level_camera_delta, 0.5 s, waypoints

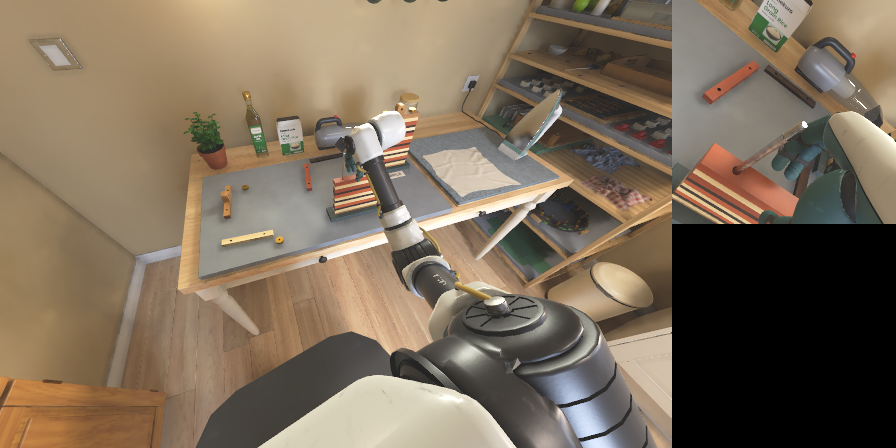R 68 457 585, 0 100 1, -34 -1 94, 35, tips 15 22 124, 24 72 125, 7 71 125, -10 40 65, -22 39 59. Base. Head -29 49. Camera 666, 1 78 63, 100 -2 0

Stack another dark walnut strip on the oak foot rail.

R499375500500500500501t500500500i500500500m500499500r500500501l500500500 B500500500
